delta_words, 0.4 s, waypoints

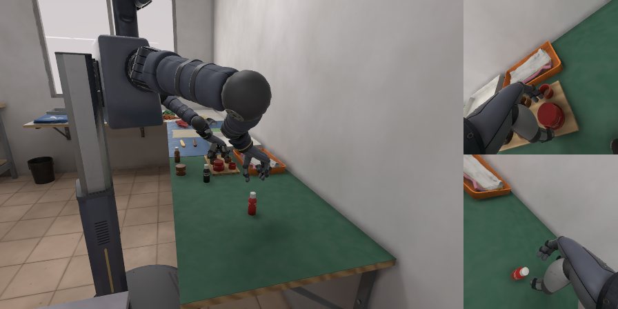R 96 366 815, 0 100 0, 90 0 43, 44, tips 15 18 124, 23 76 125, 6 77 126, -10 40 66, -21 39 60. L -56 444 1215, 1 100 0, -91 0 -42, 68, tips 15 -5 125, 24 -88 126, 6 -88 125, -10 -40 64, -22 -40 56. Base. Camera 522, 1 33 95, 100 -3 0

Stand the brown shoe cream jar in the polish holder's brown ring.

R right 0 open 1t500499500i500500500m500500499r500500500l500500500 L up 23 tipaway 0 open 1t500500500i500500500m500499500r500500502l501500503 B500500500
